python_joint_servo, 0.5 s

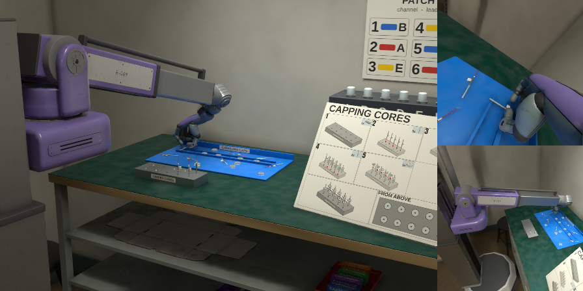R joints -4 75 291 39 -86 -96, 740 166 816, -14 3 -99, -10 99 4, 2, tips 18 32 104, 19 63 105, 7 37 87, -9 31 79, -18 32 70. Torso joints 703. Base. Camera -752 -1071 1341, 78 57 -26, 59 -81 0
arm.servo_j([-0.068, 1.315, 0.291, 0.683, -1.505, -1.674])
arm.gripper.move(0.002)
arm.move_thumb(0.018, 0.032, 0.104)
arm.move_index(0.019, 0.063, 0.105)
arm.move_middle(0.007, 0.037, 0.087)
arm.move_ring(-0.009, 0.031, 0.079)
arm.move_little(-0.018, 0.032, 0.070)
torso.move(0.703)
base.move(0.000, 0.000, 0.000)

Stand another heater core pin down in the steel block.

arm.servo_j([-0.070, 1.305, 0.294, 0.682, -1.502, -1.685])
arm.gripper.move(0.000)
arm.move_thumb(0.018, 0.036, 0.104)
arm.move_index(0.019, 0.060, 0.105)
arm.move_ring(-0.009, 0.031, 0.077)
arm.move_little(-0.018, 0.032, 0.071)
